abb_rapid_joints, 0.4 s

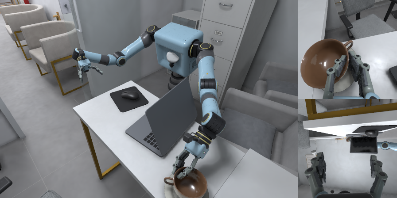R joints 73 9 56 81 -94 117, 715 -111 904, 14 96 -25, -99 15 1, 104. L joints 88 36 27 38 -61 129, 796 622 859, 79 1 -61, -15 -97 -20, 5. Torso joints 188. Camera 1110 785 1484, -54 -56 -63, -73 69 1
T_ROB_R: MoveAbsJ [73.4,9.5,56.5,81.3,-94.2,117.0], vmax, fine, tool0;
T_ROB_R: g_MoveTo 104.0;
T_ROB_L: MoveAbsJ [88.4,36.3,27.5,37.8,-61.1,128.9], vmax, fine, tool0;
T_ROB_L: g_MoveTo 4.9;
Set_torso [188.5];

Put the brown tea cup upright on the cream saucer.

T_ROB_L: MoveAbsJ [87.3,36.3,28.0,38.4,-60.5,128.9], vmax, fine, tool0;
T_ROB_L: g_MoveTo 0.2;
